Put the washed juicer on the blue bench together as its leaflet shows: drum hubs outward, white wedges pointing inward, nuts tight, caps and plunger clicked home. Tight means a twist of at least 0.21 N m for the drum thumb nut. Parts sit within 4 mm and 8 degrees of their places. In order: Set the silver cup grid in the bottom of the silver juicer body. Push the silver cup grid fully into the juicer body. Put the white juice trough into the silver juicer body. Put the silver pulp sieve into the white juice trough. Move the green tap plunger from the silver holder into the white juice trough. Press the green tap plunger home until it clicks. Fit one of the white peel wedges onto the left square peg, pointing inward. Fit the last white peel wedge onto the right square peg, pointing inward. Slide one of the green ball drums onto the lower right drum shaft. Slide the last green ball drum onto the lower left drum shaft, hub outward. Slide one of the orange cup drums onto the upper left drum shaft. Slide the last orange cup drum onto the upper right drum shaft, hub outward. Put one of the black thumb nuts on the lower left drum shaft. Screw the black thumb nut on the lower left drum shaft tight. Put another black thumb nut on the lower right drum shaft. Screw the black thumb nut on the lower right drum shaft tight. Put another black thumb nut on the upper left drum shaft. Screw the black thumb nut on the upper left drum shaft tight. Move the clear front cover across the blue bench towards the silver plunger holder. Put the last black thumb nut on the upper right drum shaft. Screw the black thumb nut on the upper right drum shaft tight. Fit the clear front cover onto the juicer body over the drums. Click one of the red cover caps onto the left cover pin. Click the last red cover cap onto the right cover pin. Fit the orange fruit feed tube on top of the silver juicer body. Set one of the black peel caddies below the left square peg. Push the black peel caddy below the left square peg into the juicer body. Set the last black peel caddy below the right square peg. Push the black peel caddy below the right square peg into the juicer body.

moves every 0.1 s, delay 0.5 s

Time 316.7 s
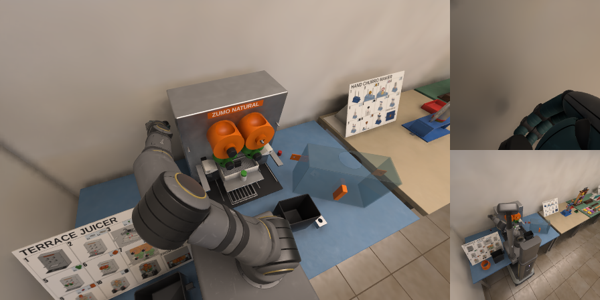C551 R437626382525552582404502528025t513519604i518557605m504558605e481566273

B497500500
B489500500
B477500501
B465500502
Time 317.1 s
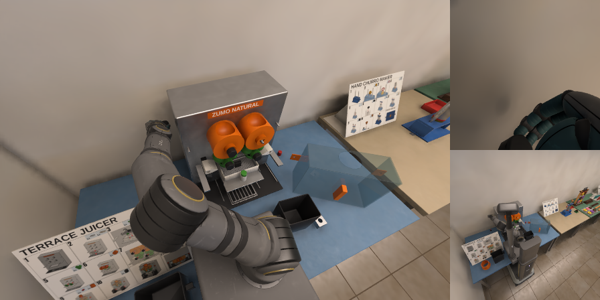C551 R437625382526551582404503529026t512519604i518557605m504557605e481567273

R502498497500499501500 B455500502
B447500502
B441499502
B436499502
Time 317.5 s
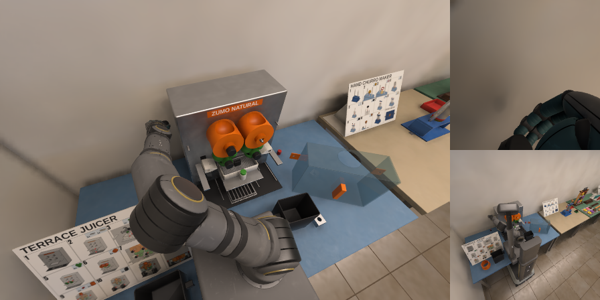C551 R437626382526551582404503529026t513519604i518557605m504557605e480567273

B435500503
B436500503
B440500502
B446500502
